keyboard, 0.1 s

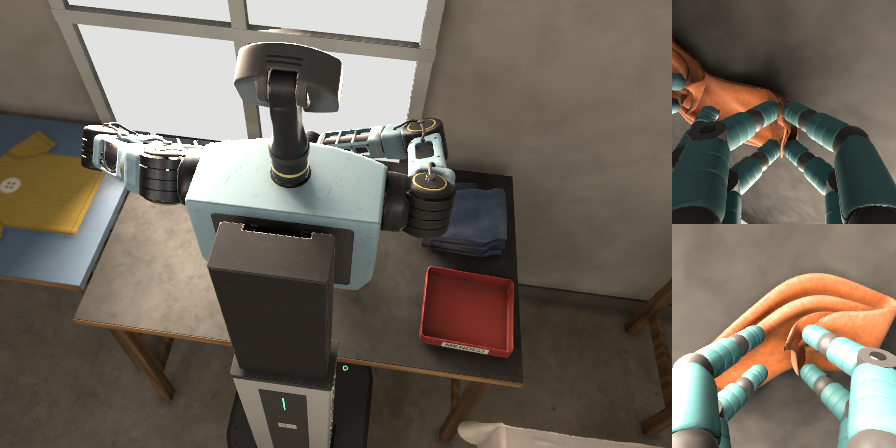R -37 1253 946, 3 100 -2, 80 -3 -60, 28, tips 18 -22 132, 19 22 131, -19 22 131, -19 -22 131. L -142 1265 948, 44 90 0, -90 44 0, 0, tips 19 6 131, 19 -11 131, -19 -9 132, -19 7 132. Base. Camera 2048, 2 82 57, 100 -2 0

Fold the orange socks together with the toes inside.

R> d1 r9 s1 z59 thumb 0 -12 0 index 0 12 0 middle 0 12 0 ring 0 -12 0 L> x1
